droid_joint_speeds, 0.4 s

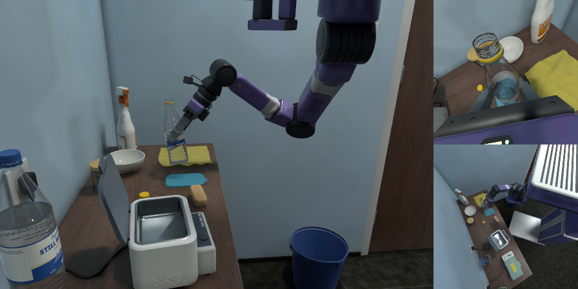R joints 53 41 -80 132 -137 89 29, 769 178 142, 43 45 -78, 54 -82 -17, 60. Torso joints 433. Camera -13 877 501, 61 -71 -35, -76 -65 -1

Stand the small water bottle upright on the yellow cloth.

[0.46, -0.07, -0.18, -0.17, -0.34, -0.44, -0.42, 0.51, 0.000]
